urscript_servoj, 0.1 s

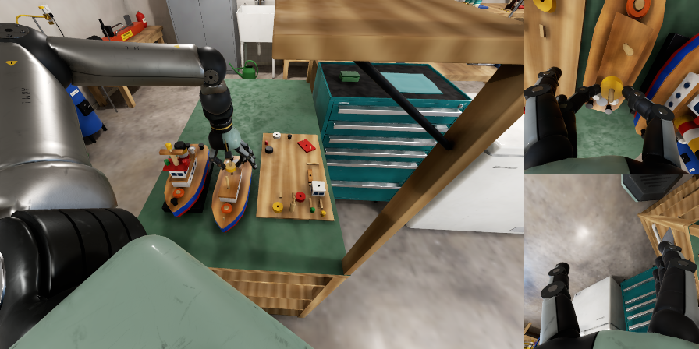R joints 1 130 10 126 -70 38 46, 379 -395 1134, 0 1 -100, 0 100 1, 126, tips 0 -75 145, 23 74 147, 0 74 147, -23 74 147. L joints 128 66 -132 113 -76 12 86, 461 389 983, 2 -3 -100, -68 73 -4, 29, tips 0 24 145, 23 -77 145, 0 -23 146, -23 -78 145. Torso joints 741. Base. Head 33 48. Camera 120 43 1465, 56 36 -75, 54 -84 0
servoj([0.0124, 2.2767, 0.1683, 2.1963, -1.2201, 0.6553, 0.8039]) # right
rq_move(0) # right
set_thumb([0.000, -0.075, 0.145]) # right
set_index([0.023, 0.074, 0.147]) # right
set_middle([0.000, 0.074, 0.147]) # right
set_ring([-0.023, 0.074, 0.147]) # right
servoj([2.2411, 1.1479, -2.3013, 1.9745, -1.3345, 0.2009, 1.5048]) # left
rq_move(196) # left
set_thumb([0.000, 0.024, 0.145]) # left
set_index([0.023, -0.077, 0.145]) # left
set_middle([0.000, -0.023, 0.146]) # left
set_ring([-0.023, -0.078, 0.145]) # left
set_torso([0.741])
set_base([0.000, 0.000, 0.0000])
set_head([0.5725, 0.8413])

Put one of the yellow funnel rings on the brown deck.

servoj([0.0136, 2.2767, 0.1679, 2.1965, -1.2207, 0.6558, 0.8034]) # right
servoj([2.2141, 1.1464, -2.3366, 1.9751, -1.2794, 0.1677, 1.5065]) # left
rq_move(225) # left
set_thumb([0.000, 0.014, 0.141]) # left
set_middle([0.000, -0.007, 0.141]) # left
